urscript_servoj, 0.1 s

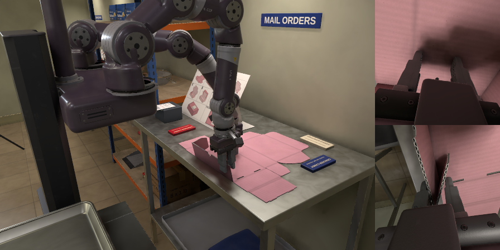R joints 1 54 36 98 3 -13 -93, 364 -197 52, 9 -1 -100, 100 -1 9, 26. L joints -31 95 -9 61 0 33 -59, 482 -69 15, 0 0 -100, -100 0 0, 50. Torso joints 954. Base. Camera -204 -871 560, 49 79 -37, 84 -54 -4
servoj([0.0172, 0.9366, 0.6262, 1.7132, 0.0440, -0.2215, -1.6217]) # right
rq_move(185) # right
servoj([-0.5471, 1.6644, -0.1535, 1.0575, 0.0008, 0.5733, -1.0250]) # left
rq_move(120) # left
set_torso([0.954])
set_base([0.000, 0.000, 0.0000])

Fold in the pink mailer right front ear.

servoj([-0.0094, 0.9370, 0.6206, 1.7054, 0.0326, -0.2074, -1.5858]) # right
rq_move(186) # right
servoj([-0.5462, 1.6878, -0.1547, 1.0338, 0.0030, 0.5760, -1.0277]) # left
rq_move(119) # left
set_base([0.000, 0.000, 0.0001])
